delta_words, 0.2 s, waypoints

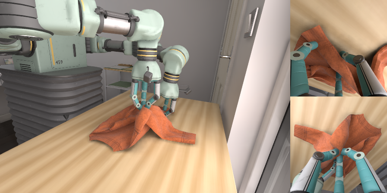R 6 185 455, 0 100 0, -89 0 46, 4, tips 0 -7 146, 9 8 147, -8 8 147. L 85 268 571, -13 99 6, 67 13 -73, 81, tips 0 11 149, 58 -33 146, -58 -33 146. Base. Camera 1050, 1 32 95, 100 -5 0

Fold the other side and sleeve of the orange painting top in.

R right 0 close 4t500506497i500498499m499496499 L left 2 up 2 away 2 open 1i500500500m500500500 B500500500
